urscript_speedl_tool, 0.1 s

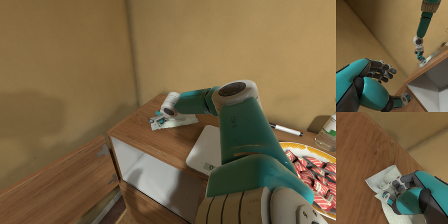R -31 367 463, -1 100 3, -45 -4 89, 0, tips 12 30 79, 14 40 82, 2 38 82, -9 35 80, -18 36 72. L -200 318 36, 34 56 76, -3 81 -59, 34, tips 10 -9 82, 14 -53 83, 2 -53 83, -8 -54 80, -18 -55 72. Head -60 33. Camera 1178, 0 55 84, 100 0 0

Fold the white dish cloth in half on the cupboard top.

speedl(in_tool([0.010, 0.002, -0.026, -0.05, 0.01, 0.09]), a=5) # right
rq_move(255) # right
set_thumb([0.000, 0.000, 0.000]) # right
set_index([0.000, 0.000, 0.000]) # right
set_middle([0.000, 0.000, 0.000]) # right
set_ring([0.000, 0.000, 0.000]) # right
set_little([0.000, 0.000, 0.000]) # right
speedl(in_tool([0.000, 0.000, 0.000, 0.00, 0.00, 0.00]), a=5) # left
rq_move(116) # left
set_thumb([0.000, 0.000, 0.000]) # left
set_index([0.000, 0.000, 0.000]) # left
set_middle([0.000, 0.000, 0.000]) # left
set_ring([0.000, 0.000, 0.000]) # left
set_little([0.000, 0.000, 0.000]) # left
set_head([0.00, 0.00])
